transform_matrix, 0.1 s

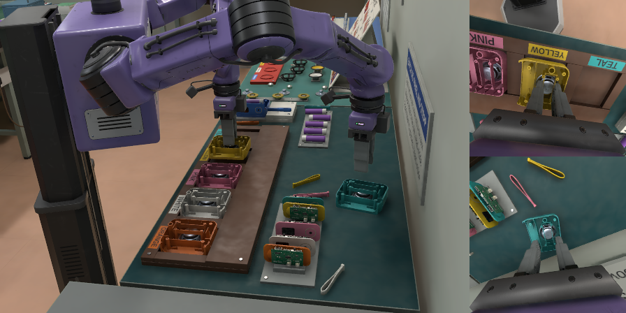R 553 -195 92, 0 0 -100, 57 82 0, 32. L 297 75 62, 0 0 -100, 35 94 0, 20. Base. Camera 171 -1154 618, 10 89 -44, 99 -14 -6
right matrix: -0.820 0.572 -0.004 0.553 0.572 0.820 -0.001 -0.195 0.003 -0.003 -1.000 0.092; gripper: 0.032
left matrix: -0.938 0.346 0.002 0.297 0.346 0.938 -0.004 0.075 -0.003 -0.003 -1.000 0.062; gripper: 0.020
base: 0.000 0.000 0.000

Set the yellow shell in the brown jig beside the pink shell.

right matrix: -0.820 0.572 -0.004 0.555 0.572 0.820 -0.001 -0.196 0.003 -0.003 -1.000 0.073
left matrix: -0.938 0.345 -0.014 0.296 0.345 0.937 -0.052 0.076 -0.005 -0.054 -0.999 0.057; gripper: 0.000
